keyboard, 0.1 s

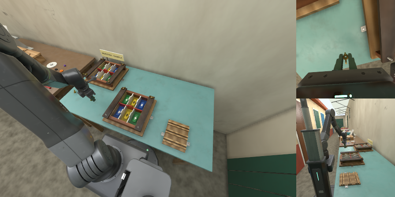R -406 607 404, -1 100 0, 83 0 -55, 16. Base. Head -68 56. Camera 710, 0 83 56, 100 0 0

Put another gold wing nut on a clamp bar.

> d18 r5 s18 q1 x15
